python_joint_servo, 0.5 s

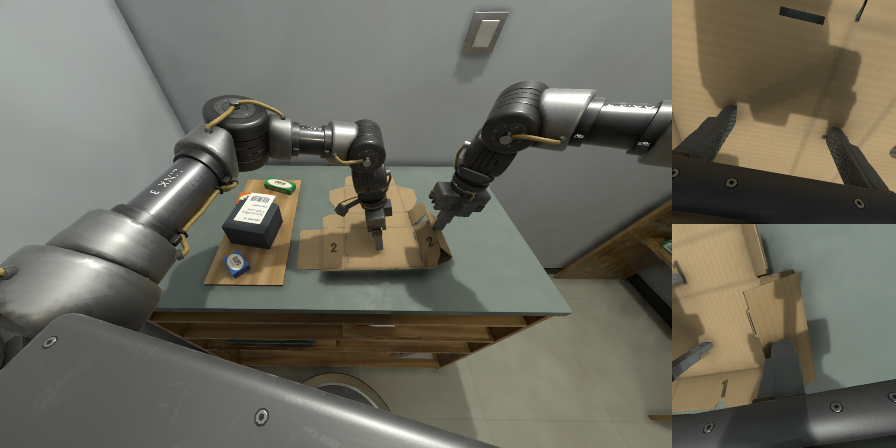R joints 107 20 -111 91 -70 19 -34, 555 -149 94, -3 9 -100, 27 -96 -10, 0. L joints 93 7 -102 83 -66 4 91, 556 2 17, 5 -22 -97, 97 24 0, 95. Torso joints 720. Base. Head 14 49. Camera 123 19 533, 63 16 -76, 25 -97 0
right.servo_j([1.873, 0.351, -1.931, 1.596, -1.226, 0.334, -0.586])
right.gripper.move(0.000)
left.servo_j([1.618, 0.122, -1.779, 1.447, -1.148, 0.072, 1.582])
left.gripper.move(0.095)
torso.move(0.720)
base.move(0.000, 0.000, 0.000)
head.move(0.248, 0.859)

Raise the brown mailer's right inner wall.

right.servo_j([1.838, 0.315, -1.865, 1.613, -1.145, 0.360, -0.495])
left.servo_j([1.606, 0.117, -1.788, 1.440, -1.138, 0.062, 1.576])
left.gripper.move(0.096)
torso.move(0.718)
head.move(0.246, 0.859)
